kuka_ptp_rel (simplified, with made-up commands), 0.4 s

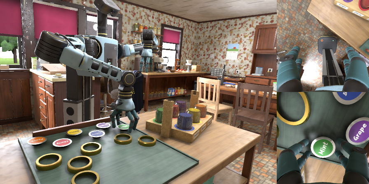R joints 97 87 -122 130 -107 70 61, 330 -323 27, 0 0 -100, -97 25 0, 69, tips 18 -43 131, 19 42 131, -19 42 131, -19 -42 131. L joints 104 43 -80 129 -70 99 -1, 320 102 259, 0 0 -100, 0 -100 0, 112, tips 19 66 131, 19 -66 131, -19 -66 131, -19 66 131. Torso joints 740. Base. Camera 587 -1066 340, -25 95 -19, 96 27 5

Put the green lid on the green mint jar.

R: PTP_REL {A1 -0.16, A2 -0.38, A3 0.00, A4 -0.10, A5 -0.01, A6 -0.16, A7 0.06}
R: GRIP(66.2)
R: SET_thumb({thumb_x -0.1, thumb_y 4.1, thumb_z 0.1})
R: SET_index({index_x 0.0, index_y -3.2, index_z 0.0})
R: SET_middle({middle_x 0.0, middle_y -2.8, middle_z 0.0})
R: SET_ring({ring_x 0.0, ring_y 3.8, ring_z 0.0})
